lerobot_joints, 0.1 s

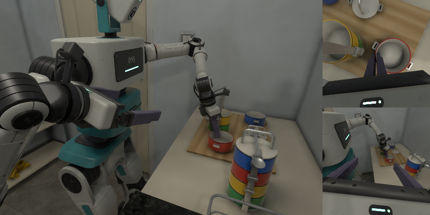R joints -8 45 47 134 -48 93 -23, 267 -212 329, 16 93 -33, 95 -23 -18, 128. L joints 99 41 -120 116 -115 71 109, 467 217 51, 30 16 -94, 46 -89 -1, 5. Torso joints 366. Base. Camera 484 -606 507, -32 87 -38, 94 35 1
{"right_j1.pos": -7.7, "right_j2.pos": 45.3, "right_j3.pos": 47.1, "right_j4.pos": 134.2, "right_j5.pos": -48.3, "right_j6.pos": 92.7, "right_j7.pos": -23.5, "right_grip.pos": 100, "left_j1.pos": 99.4, "left_j2.pos": 40.9, "left_j3.pos": -120.2, "left_j4.pos": 115.7, "left_j5.pos": -114.8, "left_j6.pos": 71.0, "left_j7.pos": 109.1, "left_grip.pos": 4, "t1.pos": 365.9, "forward.pos": 0.0, "left.pos": 0.0, "turn_left.pos": 0.0}

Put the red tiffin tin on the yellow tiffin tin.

{"right_j1.pos": -7.7, "right_j2.pos": 45.3, "right_j3.pos": 47.2, "right_j4.pos": 134.2, "right_j5.pos": -48.2, "right_j6.pos": 92.8, "right_j7.pos": -23.5, "right_grip.pos": 100, "left_j1.pos": 102.5, "left_j2.pos": 42.0, "left_j3.pos": -118.0, "left_j4.pos": 117.3, "left_j5.pos": -111.1, "left_j6.pos": 73.6, "left_j7.pos": 107.4, "left_grip.pos": 0, "t1.pos": 366.0, "forward.pos": 0.0, "left.pos": 0.0, "turn_left.pos": 0.0}
